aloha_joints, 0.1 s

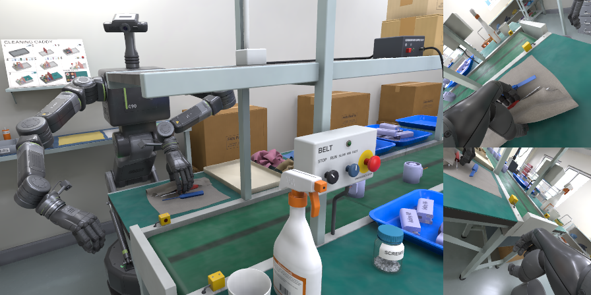R joints 66 42 -78 41 135 -47 -80, 626 -341 -27, 14 16 -98, 65 73 21, 26, tips 15 26 125, 21 67 125, 4 67 125, -13 68 121, -28 69 109. L joints 87 13 -112 100 38 -74 104, 479 -15 16, 2 0 -100, -100 0 -2, 53, tips 15 -13 124, 21 -80 125, 4 -81 125, -13 -81 121, -28 -82 109. Torso joints 246. Base. Camera 1483 -398 461, -83 48 -27, 51 86 -5
[1.523, 0.234, -1.946, 1.752, 0.664, -1.288, 1.810, 0.55, 0.015, -0.013, 0.124, 0.021, -0.080, 0.125, 0.004, -0.081, 0.125, -0.013, -0.081, 0.121, -0.028, -0.082, 0.109, 1.156, 0.736, -1.365, 0.716, 2.353, -0.820, -1.404, 0.27, 0.015, 0.026, 0.125, 0.021, 0.067, 0.125, 0.004, 0.067, 0.125, -0.013, 0.068, 0.121, -0.028, 0.069, 0.109, 0.246, 0.000, 0.000, 0.000]

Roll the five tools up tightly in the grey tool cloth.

[1.524, 0.233, -1.945, 1.752, 0.666, -1.290, 1.810, 0.61, 0.015, -0.010, 0.124, 0.021, -0.084, 0.125, 0.004, -0.084, 0.125, -0.013, -0.084, 0.121, -0.028, -0.086, 0.109, 1.156, 0.736, -1.365, 0.716, 2.353, -0.819, -1.404, 0.27, 0.015, 0.026, 0.125, 0.021, 0.067, 0.125, 0.004, 0.067, 0.125, -0.013, 0.068, 0.121, -0.028, 0.069, 0.109, 0.246, 0.000, 0.000, 0.000]
